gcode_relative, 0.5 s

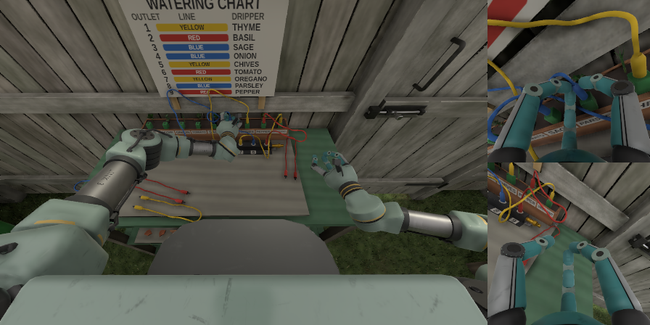R 479 -303 161, 97 10 -22, 10 -99 0, 17, tips 0 -34 146, 8 4 147, -7 3 146. L 739 75 140, 99 7 -13, 6 -100 -7, 9, tips 0 26 140, 6 0 139, -6 0 138. Base. Head 0 53. Camera 98 -3 633, 60 0 -80, 0 -100 0

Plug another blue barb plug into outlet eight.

T1 G91 G1 X0.7 Y0.0 Z-0.4 A0.0 B0.0 C0.0 S16.5
T2 G91 G1 X0.6 Y0.3 Z-0.5 A0.0 B0.0 C0.0 S7.9
T2 M100 (thumb) 0.0 0.1 2.1
T2 M100 (index) 6.8 -3.4 7.8
T2 M100 (middle) -5.6 -3.2 7.9
